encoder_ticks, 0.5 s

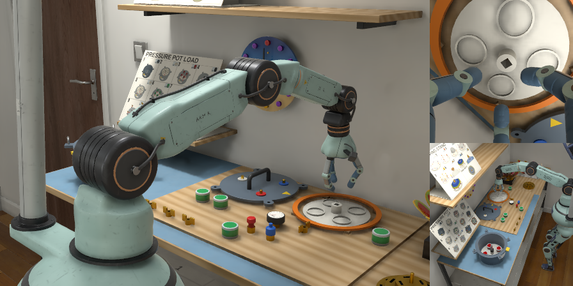R joints 5 63 43 0 63 -119, 712 -62 107, 11 -1 -99, -41 91 -6, 46, tips 0 -31 147, 27 16 146, -27 16 146. Torso joints 313. Base. Camera -561 -757 658, 70 65 -29, 68 -74 0
2103,2770,2533,2050,2764,693,46,0,-31,147,27,16,146,-27,16,146,313,0,0,2048

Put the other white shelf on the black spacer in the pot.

2102,2784,2535,2049,2749,695,47,0,-32,146,27,16,146,-27,16,146,313,0,0,2048
